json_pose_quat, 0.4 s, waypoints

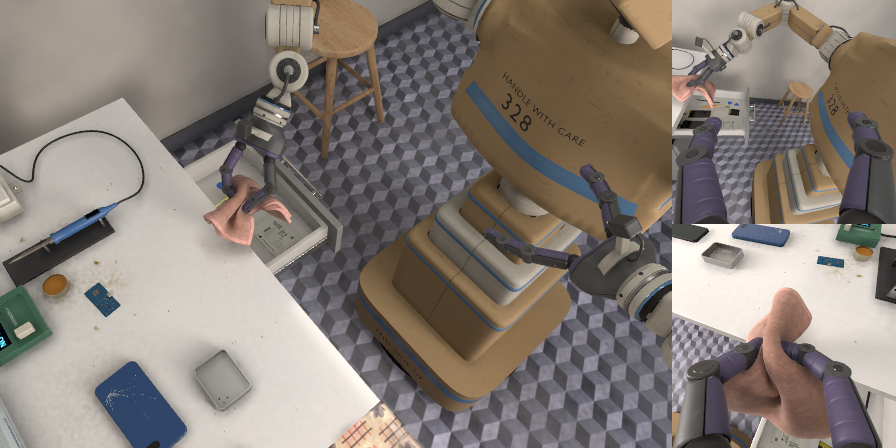R 547 -287 343, 73 28 -63, 34 -94 -3, 9, tips 0 -25 145, 0 0 140. L 318 99 569, -26 -92 -31, -94 17 30, 126, tips 0 75 146, 0 -74 147. Camera 777 186 1097, -38 -37 -85, -76 65 6
{"right": {"position": [0.547, -0.287, 0.343], "rotation": [0.088, -0.889, -0.150, -0.423], "gripper": 0.009, "thumb": [0.000, -0.025, 0.145], "index": [0.000, 0.000, 0.140]}, "left": {"position": [0.318, 0.099, 0.569], "rotation": [0.520, 0.584, -0.559, 0.276], "gripper": 0.126, "thumb": [0.000, 0.075, 0.146], "index": [0.000, -0.074, 0.147]}}

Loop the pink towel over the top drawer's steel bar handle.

{"right": {"position": [0.409, -0.364, 0.284], "rotation": [0.047, -0.958, -0.105, -0.263], "gripper": 0.000, "thumb": [0.000, 0.005, 0.130], "index": [0.000, -0.030, 0.119]}, "left": {"rotation": [0.519, 0.584, -0.560, 0.276]}}
